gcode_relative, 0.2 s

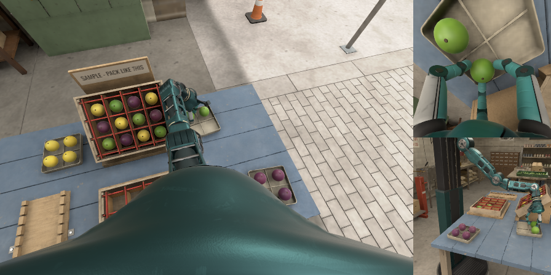R 622 76 42, 0 0 -100, -71 71 0, 48, tips 0 -32 153, 29 16 153, -29 17 153. Base. Camera 94 -1 799, 47 -1 -88, -1 -100 0

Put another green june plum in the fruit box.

G91 G1 X0.0 Y0.0 Z0.0 A0.0 B0.0 C0.0 S31.5
M100 (thumb) 0.0 5.6 -3.5
M100 (index) -8.7 -5.0 -4.5
M100 (middle) 8.8 -5.0 -4.6
